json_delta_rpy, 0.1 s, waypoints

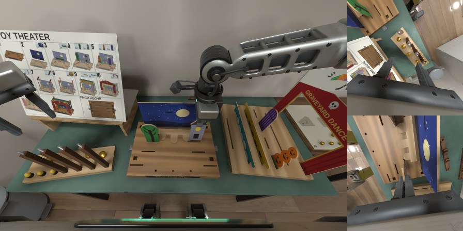R 364 -88 175, 0 -1 -100, 100 -1 0, 3. L 289 330 286, 0 0 -100, -71 70 0, 60. Base. Head 0 52. Camera 115 0 531, 61 0 -79, 0 -100 0

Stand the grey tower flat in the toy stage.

{"right": {"position": {"x": 1.0, "y": 0.6, "z": -4.7}, "rotation": {"roll": -0.2, "pitch": 0.0, "yaw": 0.0}, "grip": 0.00}, "left": {"position": {"x": -0.4, "y": 0.5, "z": 0.5}}, "head": {"pan": -0.3, "tilt": -0.7}}
